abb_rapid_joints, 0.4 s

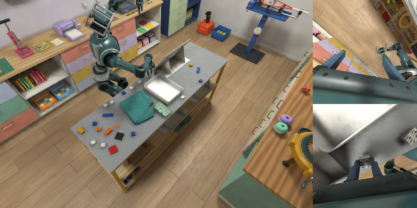R joints 92 56 -106 117 -97 75 -36, 400 -229 845, 2 1 -100, -99 -13 -2, 30. L joints 135 38 -120 56 119 -110 -16, 511 357 1201, -1 0 -100, -49 -87 1, 110. Torso joints 350. Base. Camera -28 -1535 2114, 22 56 -80, 94 -35 1
T_ROB_R: MoveAbsJ [91.7,56.4,-106.0,117.0,-96.8,75.5,-36.0], vmax, fine, tool0;
T_ROB_R: g_MoveTo 30.5;
T_ROB_L: MoveAbsJ [135.1,37.8,-119.9,55.7,118.7,-110.2,-15.8], vmax, fine, tool0;
T_ROB_L: g_MoveTo 110.0;
Set_torso [349.9];
Set_base [0.0,0.0,0.0];

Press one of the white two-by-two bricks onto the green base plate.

T_ROB_R: MoveAbsJ [99.2,70.6,-103.7,117.2,-90.4,83.0,-55.5], vmax, fine, tool0;
T_ROB_R: g_MoveTo 22.3;
T_ROB_L: MoveAbsJ [135.1,38.0,-119.9,56.2,118.7,-109.9,-15.6], vmax, fine, tool0;
Set_torso [352.0];
